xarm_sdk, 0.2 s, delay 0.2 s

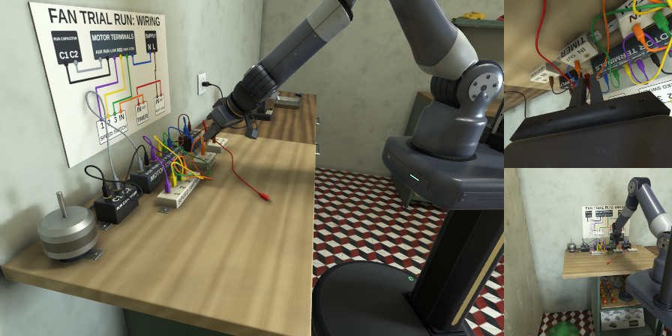R 671 -122 105, 54 -40 -74, 60 80 1, 10. Base. Camera 649 649 388, -12 -89 -44, -99 10 6
arm.set_servo_cartesian([671.2, -121.7, 104.7, 179.1, 42.3, 142.2])
arm.set_gripper_position(76)
base.move(0.0, 0.0, 0.0)

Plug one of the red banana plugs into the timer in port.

arm.set_servo_cartesian([692.3, -128.3, 73.9, 180.5, 43.3, 144.6])
arm.set_gripper_position(41)
